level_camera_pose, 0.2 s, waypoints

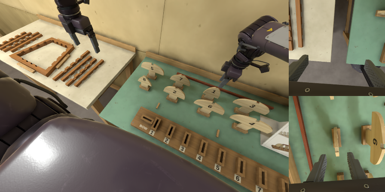R 405 470 381, 0 100 0, -48 0 -88, 40. L -260 315 467, 0 100 0, 88 0 -47, 110. Base. Head 28 57. Camera 646, 0 85 53, 100 0 0
R601617345500600500452500412040 L435579367500600500588500453110 B500500500 E500500

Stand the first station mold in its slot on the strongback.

R601621345500600500452500412040
